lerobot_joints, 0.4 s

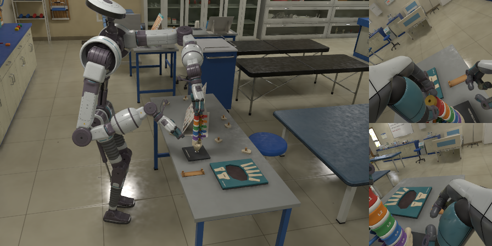R joints -8 20 -5 134 -18 -72 102, 517 -300 176, 66 25 -71, 35 -94 -1, 7, tips 24 39 134, 27 78 136, 9 54 92. L joints 104 14 -106 98 77 -41 27, 599 -239 313, 0 1 -100, -43 90 1, 19, tips 22 -37 153, 34 -76 155, 9 -77 155. Torso joints 562. Base. Camera 607 -2115 1210, -4 89 -46, 100 6 3
{"right_j1.pos": -8.0, "right_j2.pos": 20.2, "right_j3.pos": -4.6, "right_j4.pos": 134.0, "right_j5.pos": -18.1, "right_j6.pos": -72.4, "right_j7.pos": 102.1, "right_grip.pos": 6, "right_thumb_x.pos": 24.5, "right_thumb_y.pos": 38.6, "right_thumb_z.pos": 133.6, "right_index_x.pos": 26.5, "right_index_y.pos": 77.9, "right_index_z.pos": 135.7, "right_middle_x.pos": 8.8, "right_middle_y.pos": 53.9, "right_middle_z.pos": 92.3, "left_j1.pos": 104.0, "left_j2.pos": 13.7, "left_j3.pos": -105.8, "left_j4.pos": 98.0, "left_j5.pos": 76.7, "left_j6.pos": -41.3, "left_j7.pos": 27.5, "left_grip.pos": 16, "left_thumb_x.pos": 21.6, "left_thumb_y.pos": -37.4, "left_thumb_z.pos": 153.1, "left_index_x.pos": 33.8, "left_index_y.pos": -76.3, "left_index_z.pos": 155.0, "left_middle_x.pos": 8.9, "left_middle_y.pos": -76.7, "left_middle_z.pos": 154.9, "t1.pos": 561.6, "forward.pos": 0.0, "left.pos": 0.0, "turn_left.pos": 0.0}

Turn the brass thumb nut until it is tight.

{"right_j1.pos": -8.1, "right_j2.pos": 20.1, "right_j3.pos": -4.7, "right_j4.pos": 133.8, "right_j5.pos": -18.2, "right_j6.pos": -72.4, "right_j7.pos": 102.1, "right_grip.pos": 6, "right_thumb_x.pos": 24.6, "right_thumb_y.pos": 38.7, "right_thumb_z.pos": 133.6, "right_index_x.pos": 26.5, "right_index_y.pos": 78.0, "right_index_z.pos": 135.7, "right_middle_x.pos": 8.8, "right_middle_y.pos": 54.1, "right_middle_z.pos": 92.1, "left_j1.pos": 94.3, "left_j2.pos": 13.7, "left_j3.pos": -94.0, "left_j4.pos": 88.4, "left_j5.pos": 100.8, "left_j6.pos": -50.6, "left_j7.pos": -23.9, "left_grip.pos": 3, "left_thumb_x.pos": 21.3, "left_thumb_y.pos": -47.8, "left_thumb_z.pos": 151.1, "left_index_x.pos": 32.6, "left_index_y.pos": -69.4, "left_index_z.pos": 153.1, "left_middle_x.pos": 8.7, "left_middle_y.pos": -70.4, "left_middle_z.pos": 152.6, "t1.pos": 562.4, "forward.pos": 0.0, "left.pos": -0.1, "turn_left.pos": 0.0}
